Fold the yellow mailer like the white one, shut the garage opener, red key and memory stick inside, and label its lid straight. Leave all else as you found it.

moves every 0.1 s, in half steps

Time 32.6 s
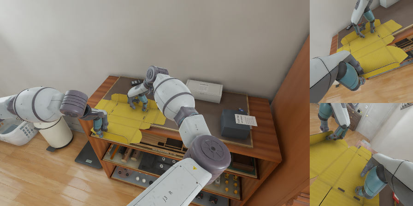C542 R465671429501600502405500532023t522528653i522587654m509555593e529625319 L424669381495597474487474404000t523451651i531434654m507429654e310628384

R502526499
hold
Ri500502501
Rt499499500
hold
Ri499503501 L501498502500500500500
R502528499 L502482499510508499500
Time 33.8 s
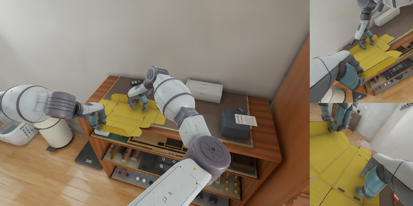C542 R465671429500600502405499532023t522528653i522587654m509555593e529625319 L425656384498600497470496405000t523450651i531433654m507432653e306621384

L518428549496504501500e510460512
Ri499505501 L522428562490502503500m500509495e523456514
Ri499506501 L524434576487500504500e528458514
L527442586483500505500
L530454595481500506500
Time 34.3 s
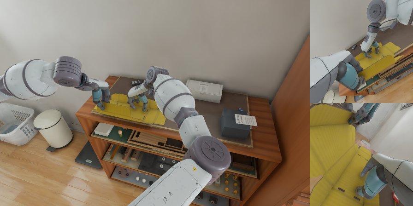C542 R465671428500600502405499532023t521528653i522587654m509555593e529625319 L430638400495599485469484406000t523450651i531433654m507432653e312611387

R502532499 L532468601481498506500
Ri499506501 L533482605481498506500e555480514
L532496603481500506500e559480513
Ri499507502 L529506593483500505500t505478490i498517492
L524512576487498506500
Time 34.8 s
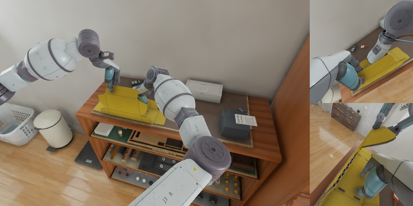C542 R465671428500600502405499532022t521528653i522588655m509555593e529625319 L437633422490594469471467410000t523449650i530432654m507431653e327605391

Rt499498501 L514514544
Rt500499500i499507501 L506512519
L500510506502500499500
hold
Rt501500500
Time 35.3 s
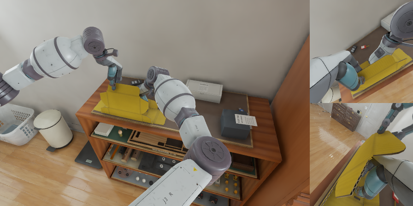C542 R465671428500600502405499532024t521527653i522588655m509555593e529625318 L439634427489593466471464411000t523449650i528432654m507431653e331605391

L497508499504500501500t505483493i501513495m500508496
Ri499507500 L490502476510500499500t502494498i500504499m500503499
L481496447515498495500t500501500i499500500m500499500
L472490423521498493500i499500500e434500489
Ri499507501 L462486413523500493500t500501500i500499500
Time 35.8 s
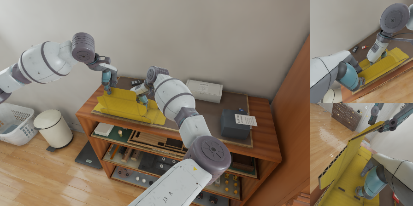C542 R465671428500600502405500531024t521527653i522588654m509555593e529625319 L435632415493597478471477407001t523451651i527430655m507429653e323606390

L455486416523500493500i500499499m500499499
L449492426521502493500t500502500i500497500m500497500
L450496449522512495500t500503500i500496500m500495500
L453500471522522495500t500503500i500497500m500497501
L453504485522528495500t500504501i501496500m500498501e419502469
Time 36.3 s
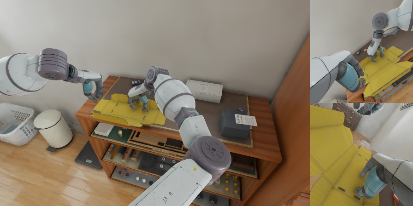C542 R465671428500600502405500531024t521528653i522589654m509555593e529625319 L422629401498600500460499408008t522454651i528426654m507425653e304607385

Ri499506502 L451506492522530495500t499505502m499498501
L448506495522530495500t499505502i502497501
L446506496522528495500t499504501
L449510497522528495500t500502501i501499500m500499500
L452516500522530495500
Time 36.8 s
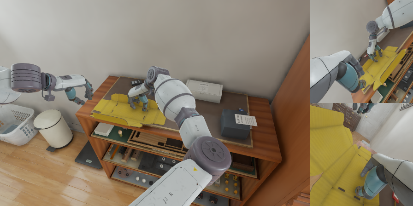C542 R465671428499600502405499531023t522527653i522588655m509555593e529625318 L409630400504598521438519424017t521460653i530423655m506423654e281609374

L456524501522528497500t500501500
Ri499507501 L461532502523526501500
L468542504525526505500
Rt500501500 L472546505525526507500e441506447
Ri499508500 L472550505525526507500
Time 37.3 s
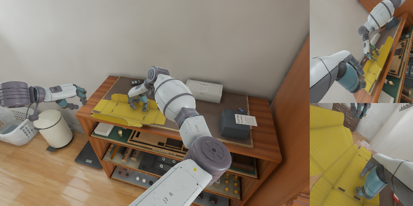C542 R465671428499600502405499531023t522528653i522588655m509555593e529625318 L400638401509591541421531447018t521461653i530423654m506423654e262612360

L472552505525526507500
L473552506527526506500
L473552506527526506500
L473552506525526507500
L472552505525524507500
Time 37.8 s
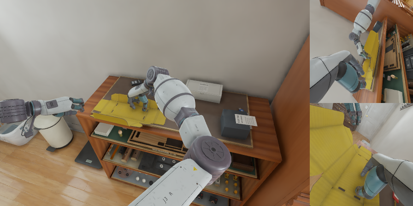C542 R465671428500600502405500532023t521528653i522589654m509555593e529625319 L393651402516579559410536476018t521461653i530423654m506423654e249614346

Ri499506502 L473552506525524505500
L475548506523524505500
L483532505514516504500
hold
hold
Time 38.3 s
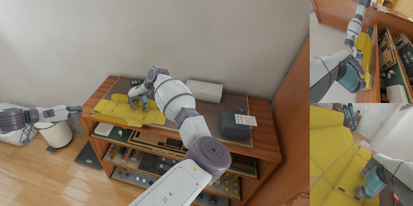C542 R465671428500600502405499532023t521528653i522588655m509555593e529625318 L389658403522571567407535493018t521461653i530423654m506423654e243614337

hold
Rt499499501
hold
L502506508
Ri499507501
hold
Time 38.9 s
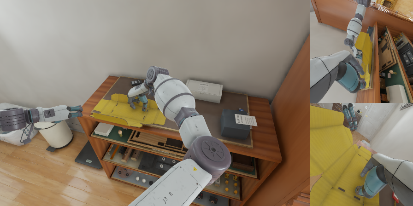C542 R465671428500600502405500532022t521529654i522588655m509555593e529625319 L389658403522571567407535493018t521461653i530423654m506423654e244614337

hold
Rt499498500 L501536497513502500500
Ri499508500 L505570488523504499500
L509588481529506499500e502554487
Rt500497499 L510584480531506499500e507558487
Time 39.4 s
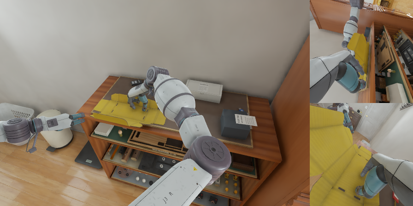C542 R465671428500600502405500532022t521529654i522589655m509555593e529625319 L390666401523564573407536498018t521461653i530423654m506423654e244621336

L531568478525504500500
L566546475515502500500
L594522479
Ri499508502 L609508478e580574567
L611502480e592566572
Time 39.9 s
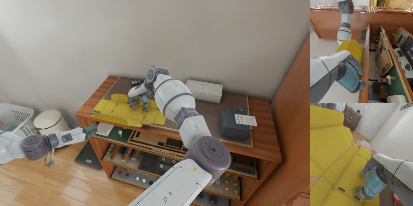C542 R465672428500600502405499532024t521527653i522588654m509555593e529625318 L407678395526552582407537506018t521461653i530423654m506423654e256640344

L612502477e599566569
Rt500500501 L609500493e602558564
Rt500501501 L604494518e601542562
L587488544498500501500
Rt500501500 L561488561494500502500
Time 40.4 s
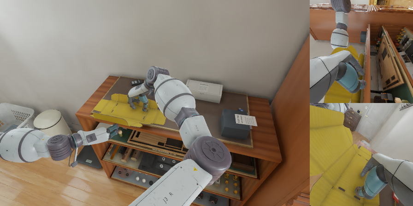C542 R465671428500600502405499532024t521527653i522589655m509555593e529625318 L434676395525552582407536506018t521461653i530423654m506423654e282653360

Rt500501500i499507501 L538480568487502504500
L525472567475502508500
L522468569469500508500e528416556
L520474571467500508500m499499501
Rt500502500i499506502 L518488570471500509500
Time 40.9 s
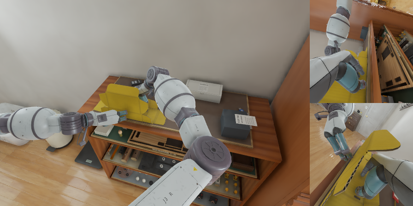C542 R465671428500600502405499532024t521527653i522589655m509555593e529625318 L442670410522569569405531500016t521461653i530423654m506426653e291638373

L517504566475500508500m499496502
L509514556483498505500m499492504
Rt500499500i500506501 L502516541m499489506
Rt500499500i500506500 L494512514500498500500m499489505
L487504485506498498500i500496501
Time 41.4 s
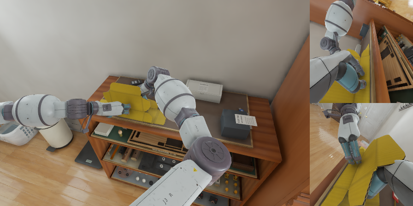C542 R465671428499600502405499532023t521528653i522588656m509555593e529625318 L445670417520577561404527497015t522461653i530425654m506426653e295631377

R498534501 L474502456508498498500i500497501m499491504e468518479
R498534501 L458510432i500499500m500493503e453516471
L437516432502500499500i500501500e435510460
L420514452m501501500e420494452
R500532500 L405510479m501505498
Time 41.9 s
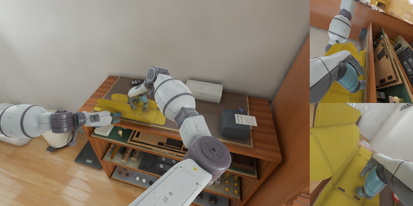C542 R465671428500600502405499532023t522528653i522588655m509555593e529625319 L434670403521574565404529498021t522461653i530422655m505416657e281633369

Rt499500500 L398506503m500506497
L393506515
L393504519m500502499
L403504518
L417504516e438456444
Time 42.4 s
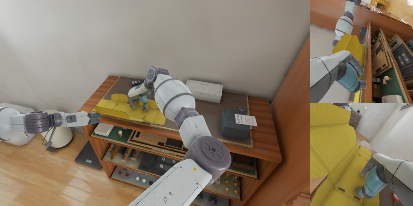C542 R465671428500600502405499532023t522528653i522588655m509555593e529625318 L405671404521573565404529498018t521461653i530423655m506423654e257624352

Ri499507501 L443504514
hold
L497504505
hold
hold
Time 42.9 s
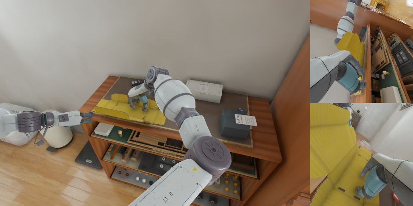C542 R465671428500600502405499532023t522528653i522588655m509555593e529625318 L398671406521574564404529498018t521461653i530423655m506423654e252620347

L497502509489510497500t500498500i500503500m500503500
L497500516479518492500t500497500i500505500m500505500
L495498518478518490500t500497500i500505500m500505500
Rt499500500 L498500515483516493500t500497500i500505500m500505500
L500500513486514494500t500497500i500505500m500505500
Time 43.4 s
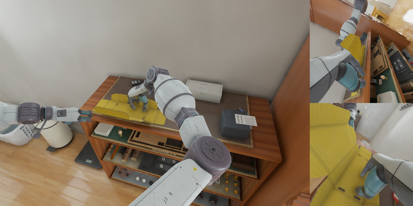C542 R465671428500600502405499532023t522528653i522588655m509555593e529625318 L397671407530579553406533504010t522458653i530428655m506428654e251611348

L498500513486512494500t500497500i500505500m500505500
L497502511486510496500t500497500i500506500m500505500
L497502511489508497500t500497501m500504500
L500500513491508497500t500497501
L500502513491506497500t499496500
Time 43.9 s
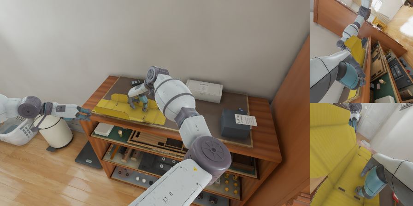C542 R465671428500600502405499532023t522528653i522588655m509555593e529625318 L397670409539583540408538510000t522454654i530435655m506435655e252602351

L499504511491506497500t500497499i500501499e500516500
L500502508491508497500t501489496i500507497m500504498e499524498
L500502513487512493500t502479492i499514494m500507496e502534499
L498502515480518490500t503473488i499518492m501509495
L498502520475522487500t502482493i499513495m501504498
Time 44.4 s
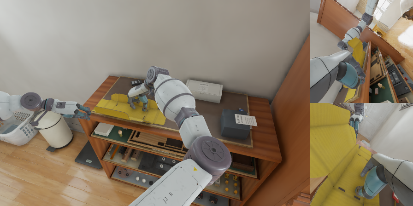C542 R465671428500600502405499532023t521528653i522589655m509555593e529625318 L397670410547584526411544514000t521448652i531437654m506440652e253609351

Rt499499500i500506501 L498500521473524488500t501491496i499508497m500501500
L502502520473526488500t500499499i498502499m500498501
Rt498499500 L502502520473526488500t500502500i499500500m499497502e536546528
L504504520473524488500m500498501e540556527
L503506518474524489500e544558528
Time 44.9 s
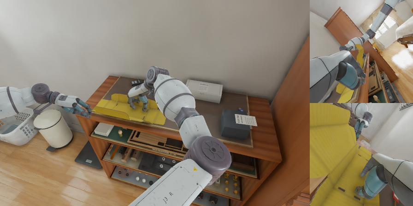C542 R465671428500600502405499532023t521528653i522588655m509555593e529625318 L397668413559581495422558521000t521451652i530436655m506437654e261622357

L519508515479518492500e549554531
L542510512486512494500e551550528
L557510516493506498500e552552526
L560510525e556554524
L551508541e558554524
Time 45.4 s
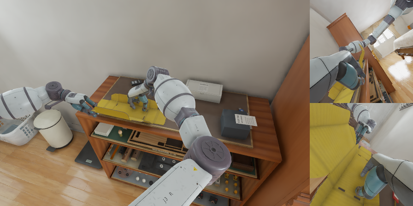C542 R465671428500600502405499532023t521528653i522588655m509555593e529625318 L407669416561577480427564523000t521451652i530436655m506437654e275636364

L540506554e562552523
L543510556t501498500i500502499e565540526
Rt499500500 L554514546e564522530
L563506528e555508529
Ri499507501 L564504509e543504522
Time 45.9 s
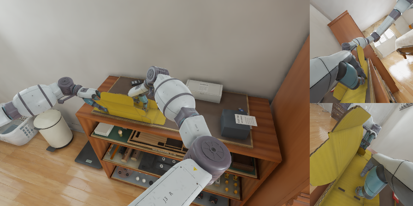C542 R465671428500600502405499532023t521528653i522588655m509555593e529625318 L419670427561576479427564523000t521451652i530436654m506438653e290644370

L555504489t501498500e524504511
L545504471e507504502
L529504472
Lt501498499
Rt500499500 L488498516
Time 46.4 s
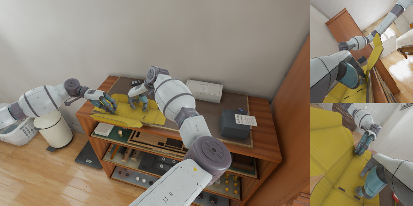C542 R465671428500600502405499532023t521528653i522589655m509555593e529625318 L429670422561577480426564522000t520451653i530436654m506437654e293645371

L470494539
L456484560
L449474573e509476516
L462464585e525468526
L479462593t501498500e547468536
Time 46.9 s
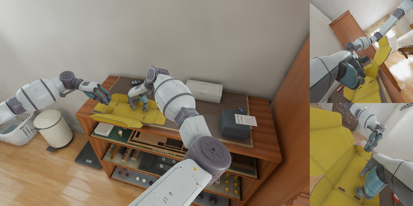C542 R465671428500600502405499532024t521528653i522588655m509555593e529625318 L418664436561576480427564522000t521451652i530436654m506437654e296641374

L503470597e574472542
L517480602e594472546
Rt501500500 L527504594e606478542
L528534583e608484535
L522558550
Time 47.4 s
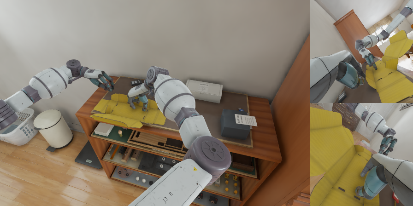C542 R465671428500600502405499532024t521528653i522588655m509555593e529625318 L421660458562576479427565522000t521451653i530436654m506437654e320635384

L511568509
Ri500506502 L499552471
Rt501499501 L491526451
L495506443e427518475
L508504439e438512477
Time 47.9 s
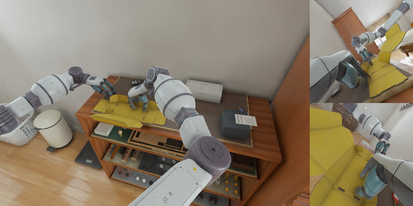C542 R465671428500600502405499531023t522527654i522587655m509555593e529625318 L422670453561577480426564522000t521451653i530436654m506437654e313641380

L527504445e461512483
Rt500500499i499508501 L540506454e484514490
L550504474e508510500
L556506491e530506507
L542506501e530502509
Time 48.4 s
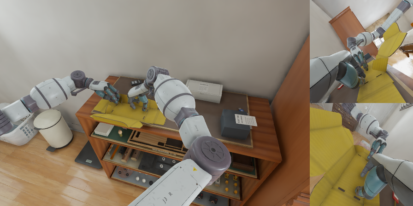C542 R465671428500600502405499532023t522528653i522588655m509555593e529625318 L431670442561577480427564522000t521451653i530436654m506439653e310643379

Ri500508500 L518504505
L489500504
L463494503
L442486497496494501500
Rt499500501i499506501 L431480488493486504500e412484473
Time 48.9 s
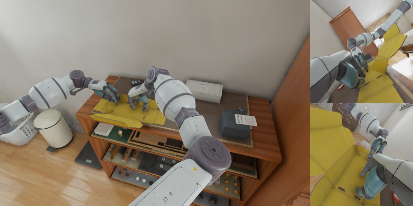C542 R465672428500600502405499532024t522527653i522589654m509555593e529625318 L427668442561577480426564521000t521451653i530436654m506437654e306643377

L440482489489480506500e413480471
L458486494485480505500
L473494500482482502500
L475496501482482502500
L480498504477480501500
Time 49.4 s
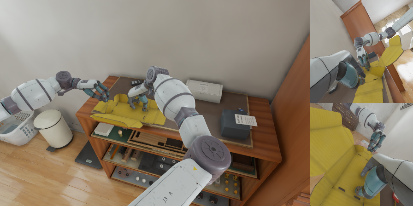C542 R465671428501600502405500532024t522528653i522589654m509555593e529625319 L416664440561577481422562499000t521451653i530436654m506437654e289639371

Rt499500500 L485498507472478498500
Ri499505502 L492502507479482498500
L498502507
hold
hold
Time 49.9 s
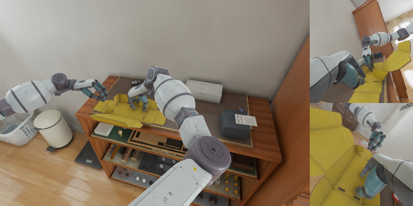C542 R465671428500600502405499532023t521528653i522588655m509555593e529625318 L414663440564574478423561482000t521451653i530436654m506437654e285639369

L497504505487490498500
L492502509474480498500
Rt501500500 L488504510468476498500e477514480
L490502509468476498500e479516479
L492504507468476499500
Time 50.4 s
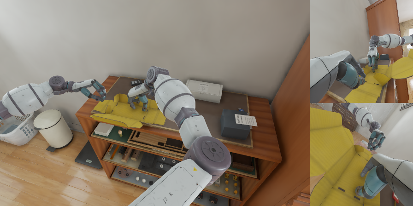C542 R465671428500600502405499532023t521528653i522588655m509555593e529625318 L412663440568568473428555458000t521451653i530436654m506437654e281641366

L490500509470474499500
L492502507470474497500
Ri500507500 L492504507470476497500
L490502509470476499500
L490502507468476499500
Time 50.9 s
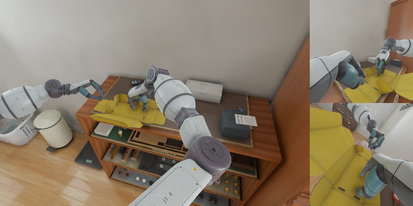C542 R465671428500600502405499531023t521528653i522589655m509555593e529625318 L410662442575560471441541430000t521451653i530436654m506437654e274636363

Rt501499500 L490502507468474499500
R500532500 L492500507470474499500e476454497
L492500507470476497500e479448500
L490502507470476497500e479444500
L492502507468476499500e485436505
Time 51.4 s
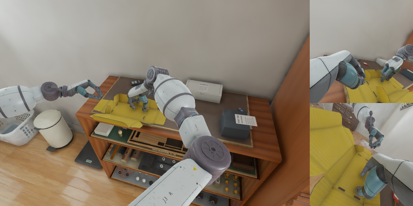C542 R465672428500600502405500531023t521528653i522589654m509555593e529625319 L408661443582550473460518410000t521451653i530436654m506437654e268625362

L491502505471478501500e487434504
Ri499505502 L495500506484486501500
L499504504494494502500
hold
hold
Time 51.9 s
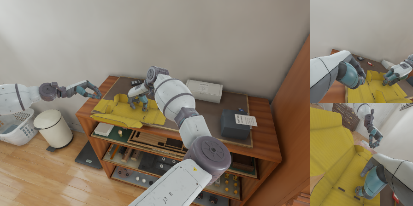C542 R465671428500600502405499531023t522528653i522588655m509555593e529625318 L407660443585547476470506405000t521451653i530436654m506437654e266615363

Rt499500500
Lt501509502i500487503m500493502
Lt501534504i501450502m499467504
Lt500568494i500423488m499432495
Ri499506501 Lt500578480i499422474m500415480
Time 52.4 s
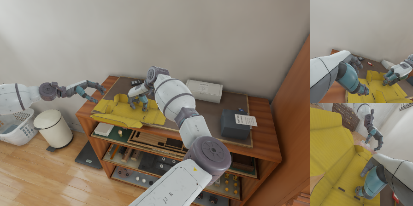C542 R465671428499600502405499532023t522528653i522588655m509555593e529625318 L407660443585547476470506405095t522498655i531376652m505388655e266615363

Lt498555479i499451476m501436474
Lt498531481i499481487
Lt501512490i500493494
hold
Lt502503497
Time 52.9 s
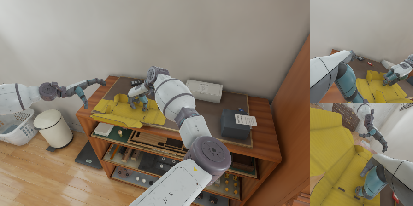C542 R465671428499600502405499532023t522528653i522588655m509555593e529625318 L407660443585547476470506405119t521543631i530340631m506340631e266615363

Ri499507500
L510512499
Rt499500501 L530526488
L548538481
L560542477
L562540478
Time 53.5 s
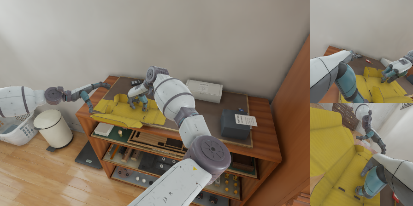C542 R465671428501600502405500532023t522529654i522589654m509555593e529625319 L413665440585547476470506405119t522544630i530340631m506340631e270616366

Ri500505501 L560536483
L553526488
L547518489
Rt498498500i499505502 L542508493500500500500
L540506494
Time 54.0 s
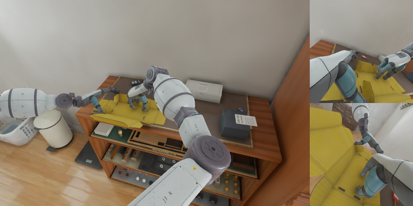C542 R465671428501600502405500532023t522528654i522589654m509555593e529625319 L428671434585547476470506405119t522544630i530340631m506340631e280612373

Ri499505502 L530506495
Rt499499499
hold
hold
Rt501500500i499507501
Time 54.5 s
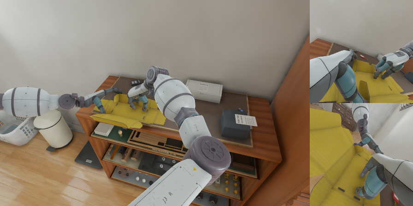C542 R465671428499600502405499532024t520527653i522587655m509555593e529625318 L431671433585547476469506405119t520545630i530340631m506340631e282610375

Rt501501500 Lt501496503i500504504m500503504
Ri499507500 Lt501493507i500508507m500507507
Lt501489510i500510509m500510509
Lt501488510i500511509m500511509
Li500499499m500511509
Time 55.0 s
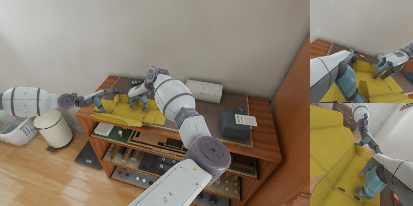C542 R465672428500600502405499532024t521527653i522588654m509555593e529625318 L431671433585547475469506405119t520540635i531348639m506350641e282611375

Lt502488508m500511509
Ri499507501 Lt501487508m500511508
Rt501500501 L508508504t501492506m500511507
Lt501504497m500511505
Rt501500501 Lt501508494m500511503
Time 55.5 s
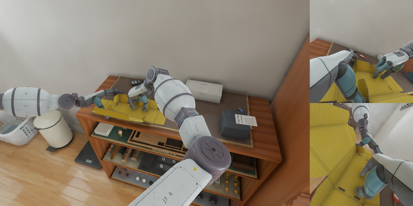C542 R465671428500600502405500532023t521528653i522589654m509555593e529625319 L432671433585547475469506405119t520531642i530345636m506367653e282611375

Lt502506495i500501500m500501500
Lt502494504i499505503m500501500
Lt502486508i499508504m500503500
Ri499506502 Lt502482510i499511506m500507501
Lt501488506i500508504m500508501
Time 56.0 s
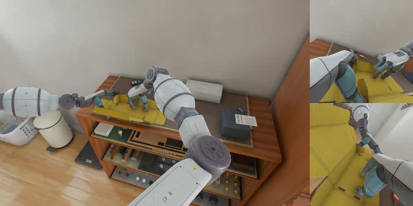C542 R465671428501600502405500531023t521528654i522589654m509555593e529625319 L432671433585547476470506405119t521527644i530353639m506370653e283610375

Rt502499500 L504504505t500488504i500509505m500511502
Rt502499500 L505504509t501489503i500508505m500512502
L505504509t501491502i500507504m500512501
L504504507t501494502i500506504m500510500
Rt501499500 L504504507t500493502i500506504m500510500
